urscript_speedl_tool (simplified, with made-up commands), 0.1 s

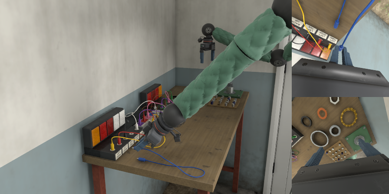R 419 349 1950, 0 100 0, 74 0 67, 110. L -44 514 1001, -66 71 26, -21 16 -96, 12. Camera 604, -1 30 96, 100 3 0

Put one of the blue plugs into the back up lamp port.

right: speedl(in_tool([0.000, 0.000, 0.000, 0.00, 0.00, 0.00]), a=5)
right: rq_move(0)
left: speedl(in_tool([-0.081, -0.061, -0.098, 0.00, -0.05, -0.96]), a=5)
left: rq_move(255)
